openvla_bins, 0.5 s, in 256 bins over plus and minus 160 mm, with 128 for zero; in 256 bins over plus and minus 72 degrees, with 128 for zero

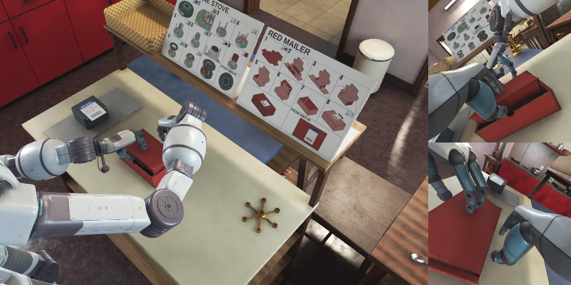R -192 -2 1618, -7 69 72, -69 -55 47, 31, tips 21 23 153, 22 93 155, 9 55 93. L -311 36 1541, 26 38 89, -64 76 -14, 39, tips 21 -29 153, 30 -86 155, 5 -90 155. Base. Camera 1302, 0 -65 -76

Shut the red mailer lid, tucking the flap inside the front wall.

128 128 128 128 128 128 66 128 128 128 128 128 128 128 128 128 124 142 138 107 113 141 40 129 126 127 128 129 128 128 128 128 128 128 128
